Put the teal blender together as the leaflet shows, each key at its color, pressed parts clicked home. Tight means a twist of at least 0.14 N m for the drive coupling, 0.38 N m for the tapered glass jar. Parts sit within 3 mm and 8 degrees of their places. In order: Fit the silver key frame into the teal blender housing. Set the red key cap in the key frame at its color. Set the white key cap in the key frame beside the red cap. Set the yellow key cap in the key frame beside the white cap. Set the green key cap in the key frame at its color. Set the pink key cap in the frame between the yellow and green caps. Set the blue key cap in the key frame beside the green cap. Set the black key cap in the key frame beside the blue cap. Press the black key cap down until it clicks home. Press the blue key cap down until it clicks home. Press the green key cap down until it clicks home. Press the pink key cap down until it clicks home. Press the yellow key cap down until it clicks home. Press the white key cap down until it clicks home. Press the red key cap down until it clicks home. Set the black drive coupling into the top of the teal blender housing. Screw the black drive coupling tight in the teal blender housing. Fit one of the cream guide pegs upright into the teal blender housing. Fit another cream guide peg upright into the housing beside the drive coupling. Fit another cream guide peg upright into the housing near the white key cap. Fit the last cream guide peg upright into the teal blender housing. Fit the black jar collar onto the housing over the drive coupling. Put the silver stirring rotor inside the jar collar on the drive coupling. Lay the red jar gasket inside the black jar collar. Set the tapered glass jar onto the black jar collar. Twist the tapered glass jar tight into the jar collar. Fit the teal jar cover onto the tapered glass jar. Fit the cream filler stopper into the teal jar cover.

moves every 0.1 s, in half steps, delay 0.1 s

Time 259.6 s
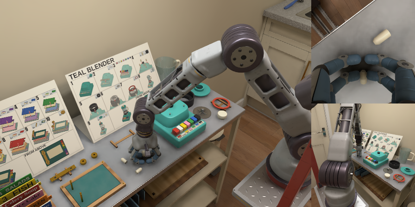C539 R494727445500600500402500482005t519489631i518511631m482513632r482487632e562600437

R506444544524452478500m500495498r500505498
R511442561533432467500
R513444564535420456500m500495497r500505497
R511450561533418446500r500506497
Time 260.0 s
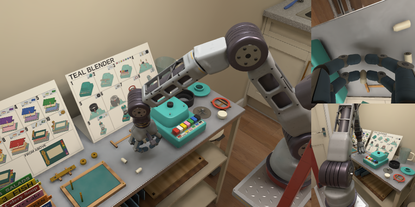C539 R496716455514597520417522449005t519489631i518511631m482513632r482487632e563599436

R510456556528420439500m500494497
R509460555525426431500m500494497r500506496
R510462554522430426500r500507496
R510466554517436420500
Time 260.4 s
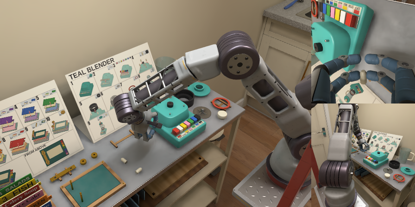C539 R499705470536576555484563424005t519489631i518511631m482513632r482487631e555606432

R512466555514442415500m500493496r500507496
R510468556512448409500
R512466560509456404500r500508496
R513468564506464403500m500493496
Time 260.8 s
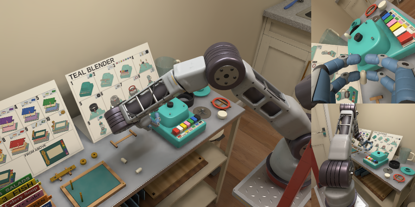C539 R502697483549542576553555435005t519489631i518511631m482512631r482487631e547615432

R516468569503474403500
R516472569503482413500m500492496r500508496
R515482563503490430500m500492495r500509495
R511494548503494452500
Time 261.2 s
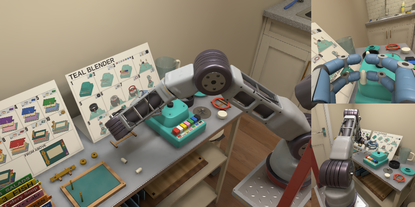C539 R505690496554512584582516445005t519489631i518511631m482512631r482487631e543621436

R508506529501498470500
R505508514501500484500
Rm500491496
R498502501r500510495
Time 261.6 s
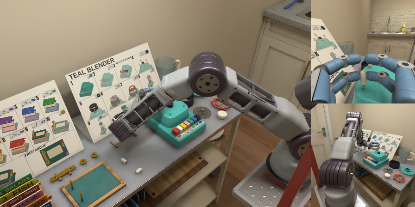C539 R506690501554500584584500446005t519489631i518511631m482512631r482488631e540625440

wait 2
Rm500490495
Rr500510494
R502504499498498501500
R503508501r500511494
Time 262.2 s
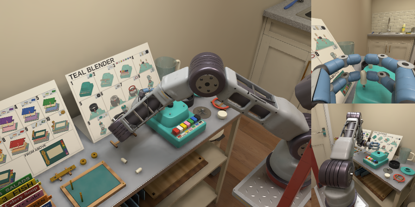C539 R506690501554500584584500446005t519489631i518511631m482512631r482488631e540626440

R500510500m500489495
R498510501
R500508500
R500506500m500489494
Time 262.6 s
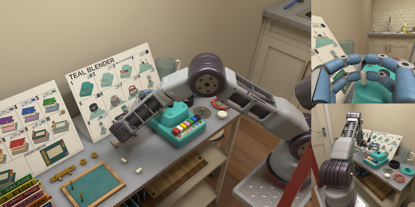C539 R506693501553501585585500447005t519489631i518511631m482512631r482488631e540626440

R500506500
R500504500m500488494r500512494
R500504500
R500504500
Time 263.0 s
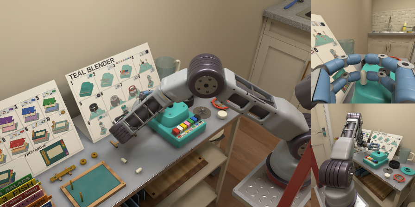C539 R506694501553501585585500447005t519489631i518511631m482512631r482488631e539627440

R500504500
Rm500488494
Rr500513494
hold
Rm500487494
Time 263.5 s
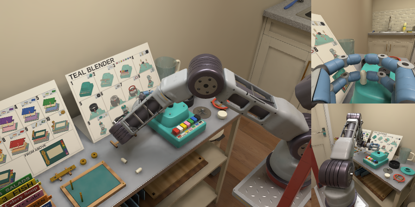C539 R506694501553501585585500447005t519489631i518511631m482512631r482488631e539627440

R500504500r500513493
R500506500m500487493
R500508500
R500510500
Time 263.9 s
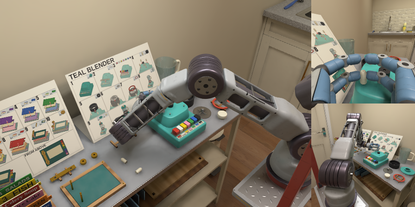C539 R506694501553501585585500447005t519489631i518511631m482512631r482488631e539627440

R500512500
R500512500r500514492
R501512502m500486492
R501512502
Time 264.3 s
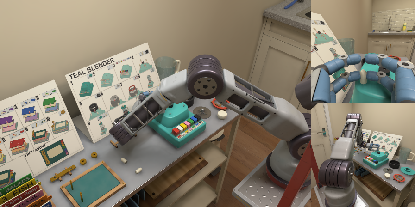C539 R506695501553501585585500447005t519489631i518511631m482512631r482488631e539628440

R500510500
R500510500
Rm500486492
Rr500514491
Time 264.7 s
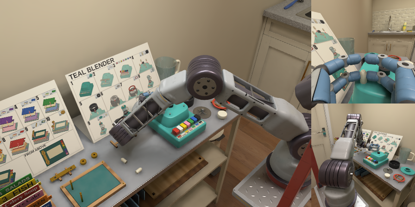C539 R506696501553501585585500447005t519489631i518511631m482512631r482488631e539628440

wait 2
R501506502t500498500i500502500m500488492r500512492
R501504502t500494500i500506500m500492492r500508492
R502502503t500492500i500508500m500496493r500504493
Rm500497494r500503494
R500500500m500498496r500502496
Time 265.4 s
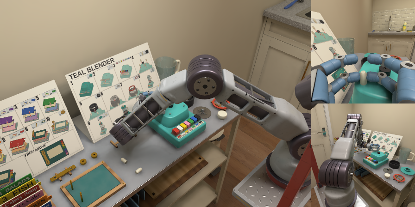C539 R507696502553501585585500447020t519482631i518518631m482513627r482487627e539628441

R500500500m500499498r500501498
Rt500499500m500500499r500500499
R500496500m500501500r500499500
R499482498498500501500m500502501r500499501
R498470490497500502500m500503502r500498502
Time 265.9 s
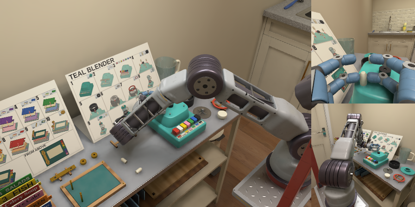C539 R507695502553501585585500447022t519481631i518519631m482514627r482486627e539628441

R490478458485500510500m500504503r500496503
R484498424473502521500m500504503r500496503
R481512406463502531500r500497502
R480524404453502538500r500498501
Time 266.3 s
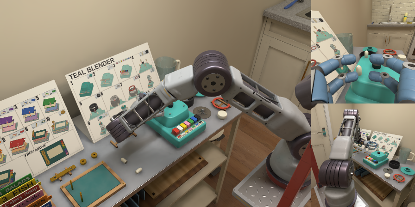C539 R504694488552523582584502446023t519480631i518519631m482518630r482482630e544619433

R480530404446504542500
R481532406442504543500
R483534409439506545500
R484536411437506546500
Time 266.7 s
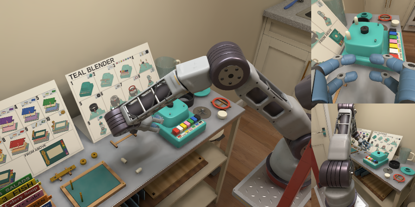C539 R500701470541563566582505443023t519480631i518519631m482519630r482481630e551611429

R483540412439508545500
R483542412439508542500
R483546417441506538500
R485548423448506534500
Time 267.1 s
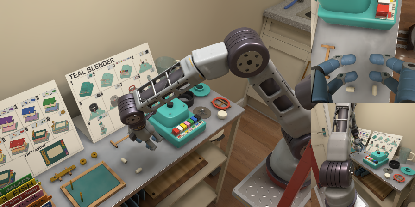C539 R495712447515596524577504437023t519480631i518519631m482519630r482481630e563599431

R487548436461506527500
R491546452472504519500
R495536472481502511500
R498526487487502506500
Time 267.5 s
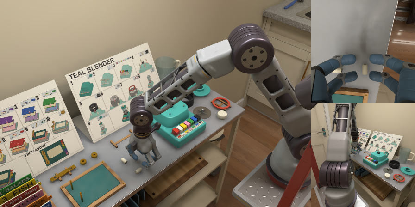C539 R492720436502600504575501434023t519480631i518519631m482519630r482481630e564598431

hold
hold
hold
R500508500
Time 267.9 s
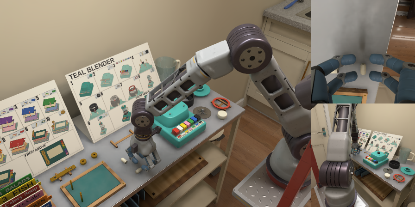C539 R492722435500600500575500434023t519480631i518519631m482519630r482481630e564598432

R500514500500502500500
R499522498
R499524498500502500500
R499526498500502500500
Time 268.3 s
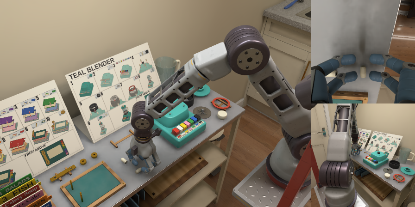C539 R492726434500600500574500433023t519480631i518519631m482519630r482481630e562600432

R500522500
R500516500
R500508500
hold
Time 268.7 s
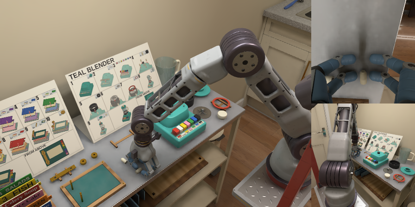C539 R492730434500600500574500432023t519480631i518519631m482519630r482481630e560602432

hold
Rt500503500i500498500m500499500r500501500
Rt500506500i500495500m500495500r500505500
hold
Rt500504500i500495500m500495500r500505500
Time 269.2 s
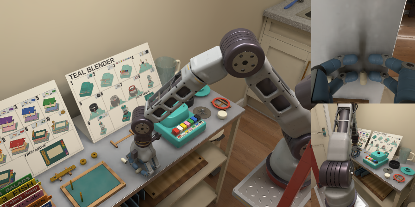C539 R492730434500600500574500432016t519484631i518516631m482516630r482483630e560602432

Rt500503500i500495500m500495500r500505500
hold
Rt500501498i500495497m500495497r500505497
Rt500508494i500486490m500485490r500516490
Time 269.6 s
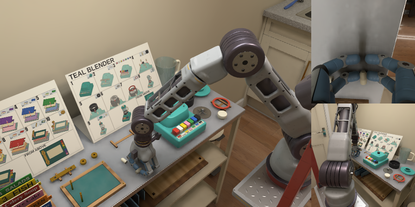C539 R492730434500600500574500432007t519488631i518511631m482513631r482487631e560602432

Rt500512491i500480485m500478484r500522484
Rt500508495i500488492m500481488r500519488
Rt500504498i500493496m500485491r500515491
Rt500502499i500495497m500487493r500513493
Rt500497504i500507505m500499502r500501502
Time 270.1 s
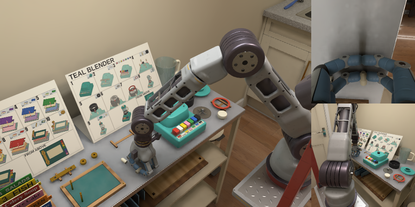C539 R492730434500600500574500432000t519492627i518504626m482512629r482488629e560602432

R500498500
R501486502
R502470506504500499500m500497500r500503500
R513450525517496493500
